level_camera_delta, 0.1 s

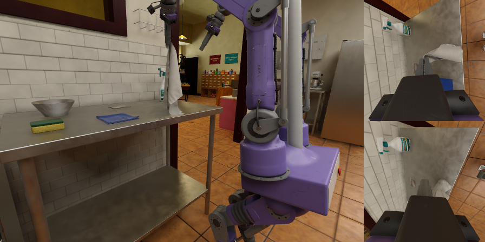R 118 -171 1118, -47 84 27, 59 53 -61, 0. L -75 -172 932, -7 79 61, 59 53 -61, 2. Camera 1102, 0 25 97, 100 -2 0

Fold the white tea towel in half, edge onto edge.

R503514503492496501515 L505501502497508505498
